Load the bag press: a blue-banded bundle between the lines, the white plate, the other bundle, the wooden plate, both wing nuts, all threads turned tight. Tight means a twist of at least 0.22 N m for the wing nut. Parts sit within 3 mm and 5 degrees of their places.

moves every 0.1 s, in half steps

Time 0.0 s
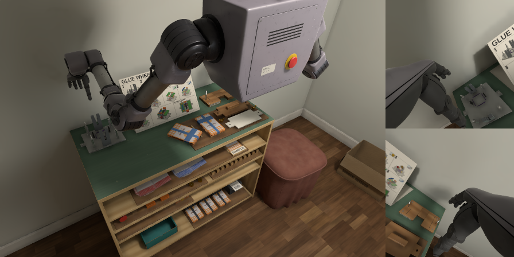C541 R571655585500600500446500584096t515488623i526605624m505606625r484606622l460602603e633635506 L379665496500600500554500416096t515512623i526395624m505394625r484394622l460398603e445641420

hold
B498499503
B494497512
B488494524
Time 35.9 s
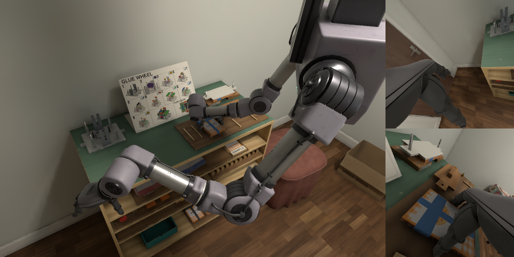C541 R525735525500600500585500553096t515487623i526604625m505606625r484606622l461599605e575665479 L433678356500600500597500474096t515512623i526395624m505394625r484394622l460398603e533654345

R500502500t500505502i499495501m500495500r500495500l501495503
Rt500508501i499492500m500492500r501492500
Rt500510501i500496500m500490500r501491500
Rt501506502i500500501m500501500r500496500l500502499
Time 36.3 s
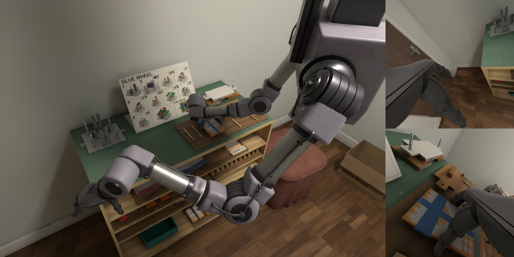C541 R525735525499600500585500553094t514490622i525599625m505599625r485599622l462593607e575665479 L433678356500600500597500474096t515512623i526395624m505394625r484394622l460398603e533654345

Rt501514504i500496502m500501500r500499500
Rt501520505i499491502m500499500r500498500
R501498502
R501476502t500518503i499487502m500494501r500496501l500499501
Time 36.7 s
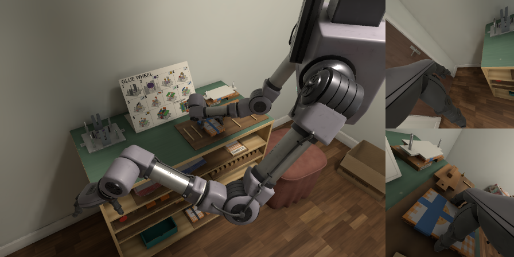C541 R525735525499600500585500553091t515494625i525600626m505600625r484600621l462595606e575665479 L433678356500600500597500474096t515512623i526395624m505394625r484394622l460398603e533654345

R503454505500496500500r500495501
R510448517500486500500
R521454532501474497500i499489502m500496500r500496501
R526470540501466497500
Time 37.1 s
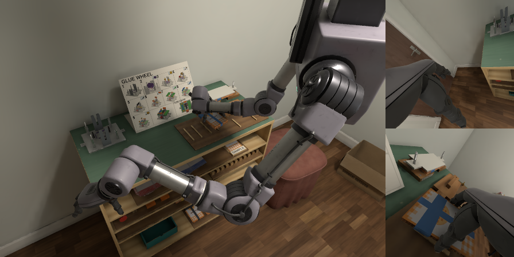C541 R528724530500600500576500565091t514493625i525599626m505599626r485599622l462594607e581667479 L433678356500600500597500474096t515512623i526395624m505394625r484394622l460398603e533654345

R527488542500464500500
R530498543500464500500r500497500
R530500543500464500500
R527500542501464502500
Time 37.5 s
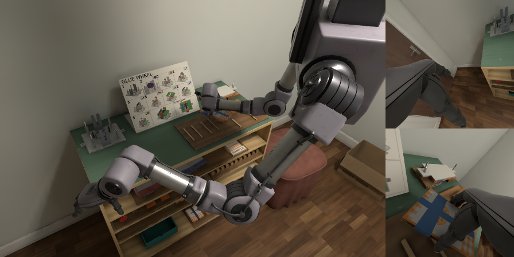C541 R534724539500600500556500583091t514493625i525599626m505599626r485599622l462594607e592670482 L433678356500600500597500474096t515512623i526395624m505394625r484394622l460398603e533654345

R527500542501464502500
R528500544500462500500
R528500544500462500500
R527498542500464500500
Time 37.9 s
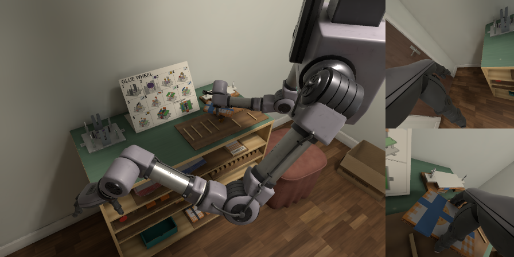C541 R540724548500600500530500596091t514493625i525599626m505599626r485599622l462594607e605671488 L433678356500600500597500474096t515512623i526395624m505394625r484394622l460398603e533654345

R529498541500464500500
R530500543501464502500
R528500544501464502500
R528498544500464500500
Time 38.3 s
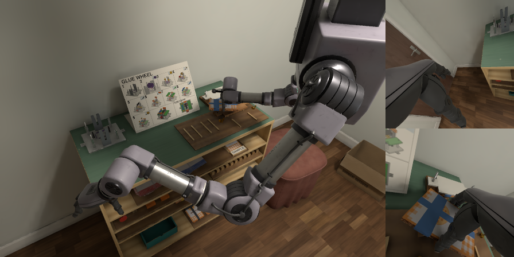C541 R547724558500600500502500600091t514493625i525599626m505599626r485599622l462594607e619668498 L433678356500600500597500474096t515512623i526395624m505394625r484394622l460398603e533654345

R525498546500464500500
R523500551500464500500
R521500555500464500500
R516500565501464502500t502517503r500496501
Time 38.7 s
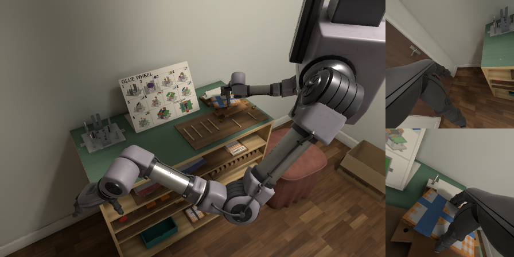C541 R551724569500600500474500597091t514493625i525599626m505599626r485599622l462594607e631662510 L433678356500600500597500474096t515512623i526395624m505394625r484394622l460398603e533654345

R510500576501464502500
R497500585500468500500
R484502594500472500500
R473502595501480502500
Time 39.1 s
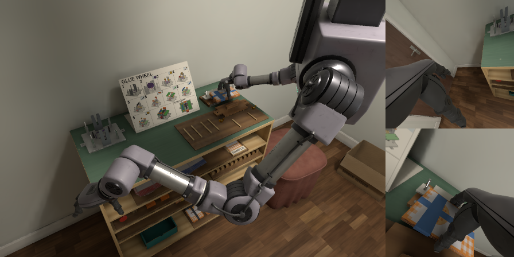C541 R550725588500600499452501588091t515493625i525599626m505599626r485599622l462594607e630654525 L433678356500600500597500474096t515512623i526395624m505394625r484394622l460398603e533654345

R469500586503486501500
R476500565502490499500t500517503i500489502r500497500
R483500545500494500500
R491502524
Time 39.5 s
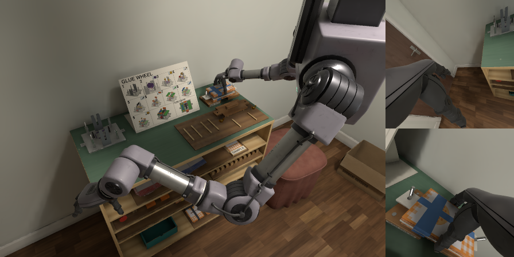C541 R545725601500600500446500584091t515493625i525599626m505599626r485599622l462594607e619652530 L433678356500600500597500474096t515512623i526395624m505394625r484394622l460398603e533654345

hold
hold
hold
hold
hold
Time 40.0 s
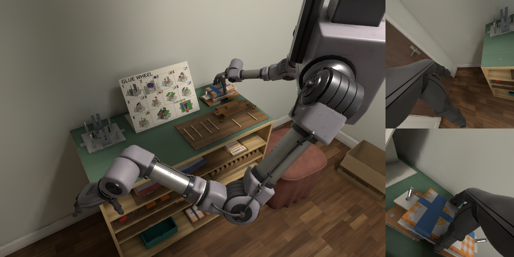C541 R545725602500600500446500584091t515493625i525599626m505599626r485599622l462594607e618653530 L433678356500600500597500474096t515512623i526395624m505394625r484394622l460398603e533654345

hold
R500506500499500498500
R500512500496500498500t499517503i500489502r500496501
R498514501496500498500
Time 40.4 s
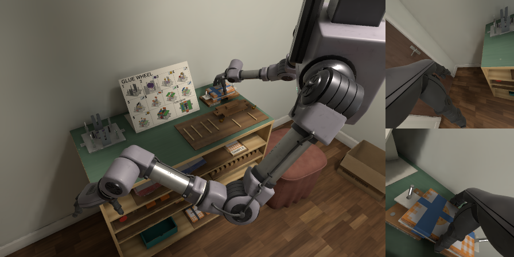C541 R545726602501600498447502584091t515493625i525599626m505599626r485599622l462594607e616653530 L433678356500600500597500474096t515512623i526395624m505394625r484394622l460398603e533654345

R499512503
R500508500
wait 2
R500502500t501508502i500495501m500498500r500498500
Rt501500500i500499500m500499500r500499500
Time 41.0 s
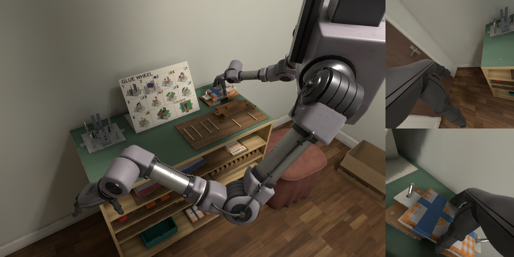C541 R545728602501600498446502584091t514493624i525599626m505599626r485599622l462594607e615654529 L433678356500600500597500474096t515512623i526395624m505394625r484394622l460398603e533654345

Rt500499500i500501500m500501500r500501500
Rl500501500
Ri500501500m500502500r500502500l500502499
R500500500t499500500i500501500m500502500r500502500
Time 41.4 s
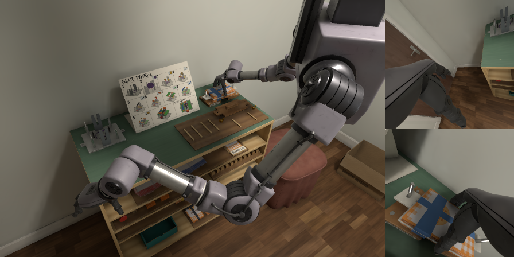C541 R545728602501600498446502584095t514491624i525601626m505600625r484600622l462594607e615654529 L433678356500600500597500474096t515512623i526395624m505394625r484394622l460398603e533654345

R500488500t500498499i500503499m500504500r500504500l499503498
R499476503i500503499
R499472503m500504500r500504500l499505498
R498476501t501499500i500502500l499505498
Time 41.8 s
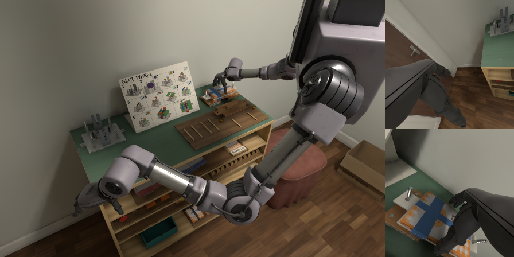C541 R545724602501600498446502584096t514489623i526604625m505604626r484604622l462595607e617652531 L433678356500600500597500474096t515512623i526395624m505394625r484394622l460398603e533654345

R500486500t501499500l499506497
Rl499505497
hold
hold
R498496501t500503501i500498501l500501500
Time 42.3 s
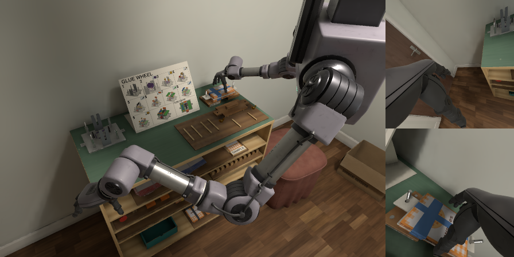C541 R545722602502600498446503584096t515488623i526605624m505606626r484606622l461599605e618651532 L433678356500600500597500474096t515512623i526395624m505394625r484394622l460398603e533654345

R498480501t500508502i499494501m500497500r500497500l501496502
R501464497t500511501i499490501m500493500r501493500l502493503
R511466479500498500500t500512501i499490500m500490500r501490500l502491504
R521482457500494500500t500510500m500489500r501489500l502492503
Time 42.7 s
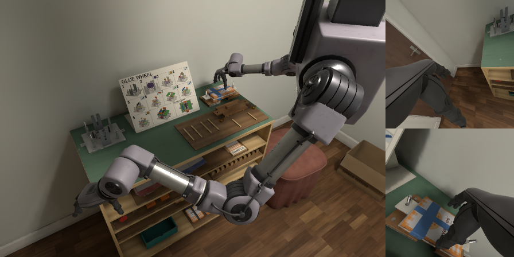C541 R545716600502600498446502584082t515499625i525594626m505599626r485599622l462593608e623648534 L433678356500600500597500474096t515512623i526395624m505394625r484394622l460398603e533654345

R530500433501492502500t500510500i499494499m500489500r501489500l502492502
R535512419501490502500t500510500i499492500m500489500r501490500l502491501
R538518412501490502500t500510500i499490500m500489500r501490500l502491500
R538520415501492502500t500510500i499490500m500489500r501489500l502491499
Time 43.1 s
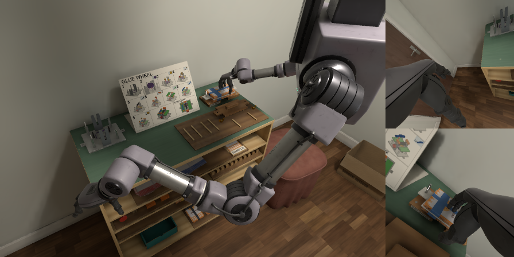C541 R552717587501600500441501581062t515510625i524587626m505587626r486587622l465582610e638646531 L433678356500600500597500474096t515512623i526395624m505394625r484394622l460398603e533654345

R535522419500494500500t500509500i499490500m500489500r501489500l502491500
R532522428498496501500t500508500i499489500m500489500r501489500l501497500
R524516446t500502499i500497499m500498499r501494500l500498500
R516512465t500499500i500499500m500499500r500499500l500499500
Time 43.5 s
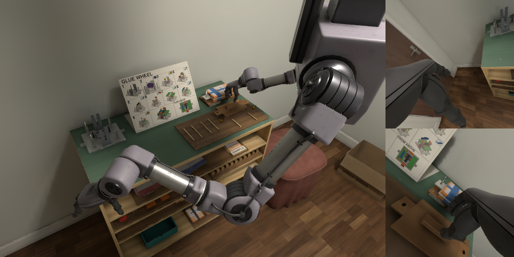C541 R560722569500600500438500578038t515521625i523573625m505573625r487573622l466574610e648647523 L433678356500600500597500474096t515512623i526395624m505394625r484394622l460398603e533654345

R508506482t500501500i500498500m500498500r500499500
Rt500504499i500497500m500498500
R500500500t501512498i499493499m500496499
Rt500501500i500499500m500499500
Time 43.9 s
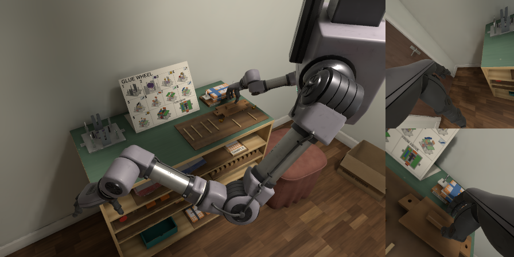C541 R561723566500600500438500578032t515524624i523571625m505572625r487572622l467573610e649647521 L433678356500600500597500474096t515512623i526395624m505394625r484394622l460398603e533654345

Rt500505500i500497500m500498500
Rt500495501i500502501m500500501
hold
Ri500502500m500501500
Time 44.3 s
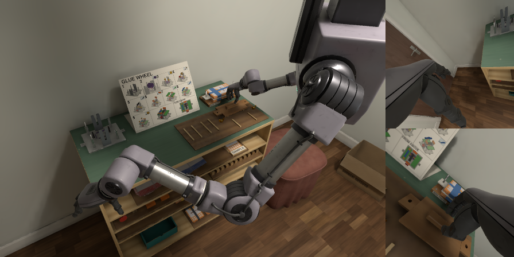C541 R561723566500600500438500578030t515525624i523570626m505571625r487572622l467573610e649647521 L433678356500600500597500474096t515512623i526395624m505394625r484394622l460398603e533654345

R500504500
R498518501
R497534499
R499538498
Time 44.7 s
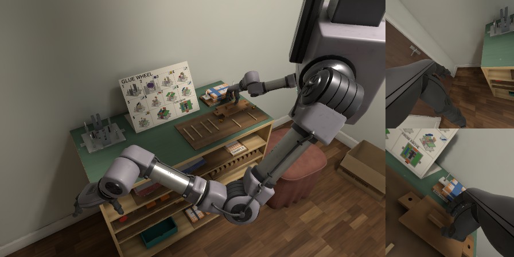C541 R560726566500600500438500578034t515522624i523571625m505572625r487572622l467573610e647650519 L433678356500600500597500474096t515512623i526395624m505394625r484394622l460398603e533654345

R499534498
R500520500
hold
hold
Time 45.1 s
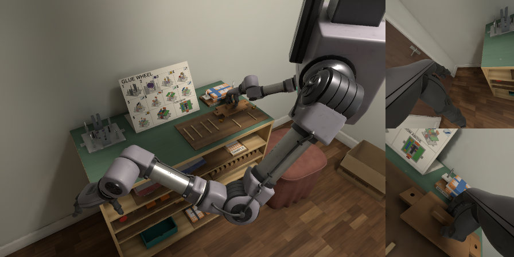C541 R560731566500600500438500578034t515522624i523571625m505572625r487572622l467573610e645653516 L433678356500600500597500474096t515512623i526395624m505394625r484394622l460398603e533654345

hold
Rt500504500i500497500m500497500r500496500l501497500
R500502500t500507500i499493500m500493500r501492500l501494500
Rt500510500i499490500m500490500r501490500l502491500
Rt500511500i499489500m500489500r501489500l502490500
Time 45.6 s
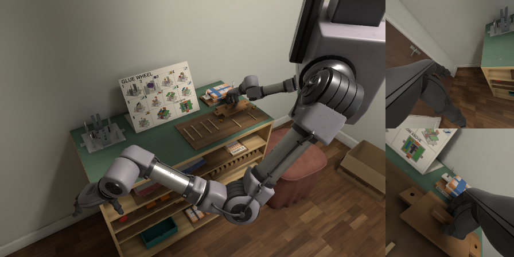C541 R560732566500600500438500578025t515527624i522567625m505567625r488566622l467568610e645653515 L433678356500600500597500474096t515512623i526395624m505394625r484394622l460398603e533654345

Rt500502499i500499499m500500499r500496499l501494500
Rt501512496i500495498m500500499
Rt502523491i499490496m500498498
Rt503526489i499487495m500495497r500497499
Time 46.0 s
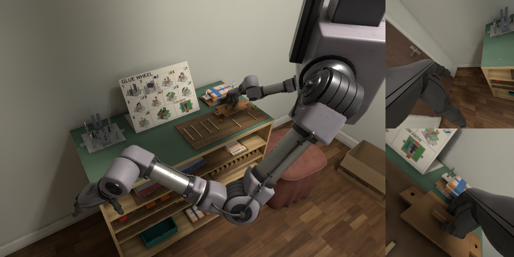C541 R560732566500600500438500578018t515531624i522564625m505563625r488562622l469561610e645653515 L433678356500600500597500474096t515512623i526395624m505394625r484394622l460398603e533654345

Rt503526490i499484494m500492497
R500496500l500498500
R501478502t503524491
R498456508r500496499
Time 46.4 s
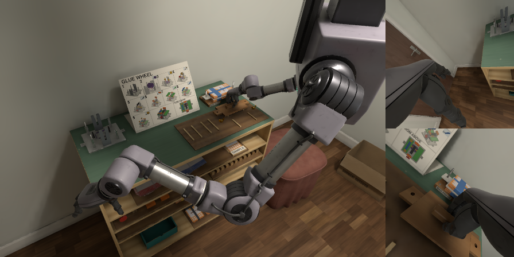C541 R560730566500600500438500579016t515532624i522564625m505563625r488561622l469560610e646652516 L433678356500600500597500474096t515512623i526395624m505394625r484394622l460398603e533654345

R490440529503498501500
R480432549
R473432565501500502500
R471438573
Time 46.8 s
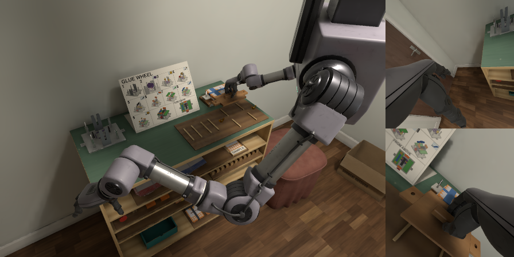C541 R558718573500600501437499578016t515532624i522564625m505563625r488561622l469559610e646642530 L433678356500600500597500474096t515512623i526395624m505394625r484394622l460398603e533654345

R466450580503500501500
R464464584
R462482581
R463498575
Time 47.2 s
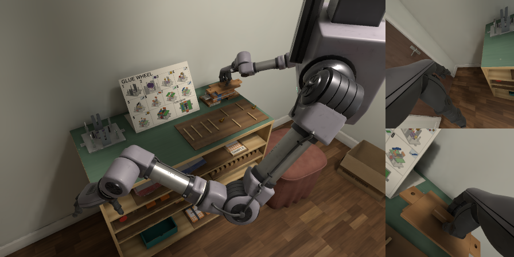C541 R549709593499600502438498578016t515532624i522564625m505563625r488561622l469559610e636639539 L433678356500600500597500474096t515512623i526395624m505394625r484394622l460398603e533654345

R472510554
R482518532
R491514517
hold
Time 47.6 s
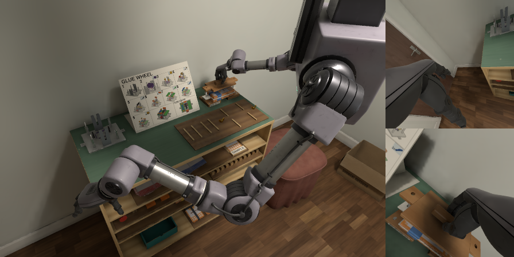C541 R545711602499600501438498578016t515532624i522564625m505563625r488561622l469559610e627644537 L433678356500600500597500474096t515512623i526395624m505394625r484394622l460398603e533654345

hold
hold
hold
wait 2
R500502500
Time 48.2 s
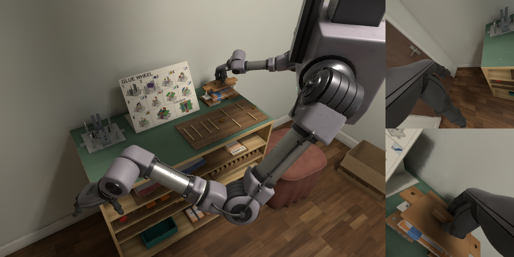C541 R545712602499600502438498578016t515532624i522564625m505563625r488561622l469559610e627644537 L433678356500600500597500474096t515512623i526395624m505394625r484394622l460398603e533654345

R501506497499500498500
R501508497
R500508500
R501510502
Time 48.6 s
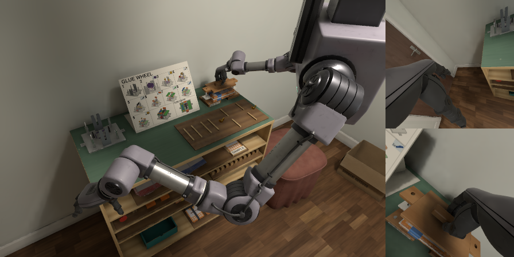C541 R545713601500600501438499578016t515532624i522564625m505563625r488561622l469559610e626646536 L433678356500600500597500474096t515512623i526395624m505394625r484394622l460398603e533654345

R501510502
R500510500
R500510500
R500510500
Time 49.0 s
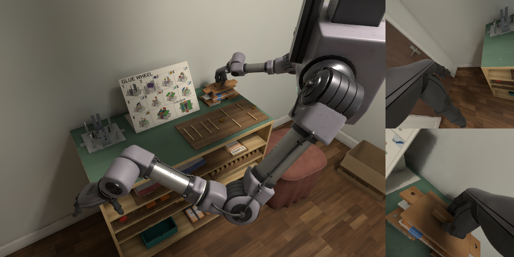C541 R545716602500600501438499578016t515532624i522564625m505563625r488561622l469559610e625647535 L433678356500600500597500474096t515512623i526395624m505394625r484394622l460398603e533654345

R498510501
R498510501
R501510502
R501510502
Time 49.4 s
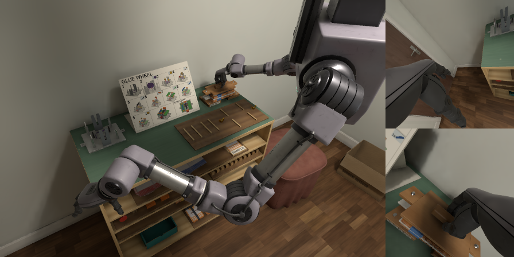C541 R545718602500600502438499578016t515532624i522564625m505563625r488561622l469559610e623649534 L433678356500600500597500474096t515512623i526395624m505394625r484394622l460398603e533654345

R500510500
R499510498
R500506500
hold
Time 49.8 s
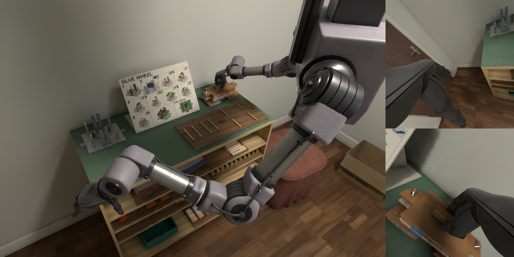C541 R545721602500600501438499578016t515532624i522564625m505563625r488561622l469559610e622650533 L433678356500600500597500474096t515512623i526395624m505394625r484394622l460398603e533654345

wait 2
R500502500
R499504498
R500504496
R499504491
